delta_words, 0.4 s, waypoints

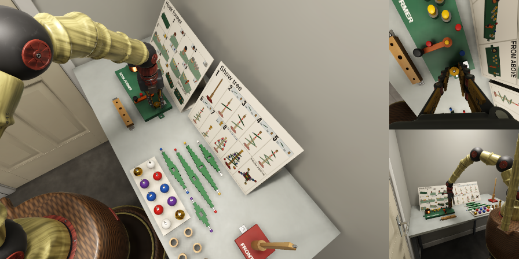R -162 817 552, 0 100 0, 97 0 25, 24. Base. Camera 877, 1 89 46, 100 -1 0

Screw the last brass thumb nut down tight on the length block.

R right 1 near 2 cw 27 open 15 B500499500
